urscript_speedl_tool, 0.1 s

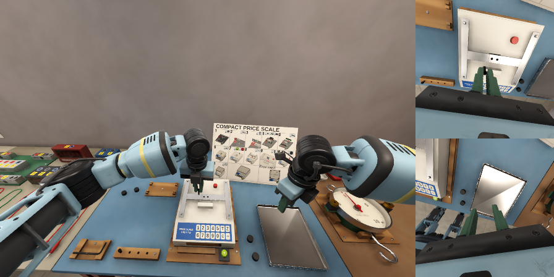R 248 417 255, 0 100 1, 88 0 48, 33. L -35 446 339, 0 100 -1, 99 0 -11, 8. Base. Camera 602, 0 55 84, 100 0 0

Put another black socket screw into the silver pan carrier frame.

speedl(in_tool([0.000, 0.000, 0.000, 0.00, 0.00, 0.00]), a=5) # right
rq_move(179) # right
speedl(in_tool([0.019, 0.036, 0.066, 0.01, -0.06, -0.13]), a=5) # left
rq_move(255) # left
set_base([0.000, 0.000, 0.00])
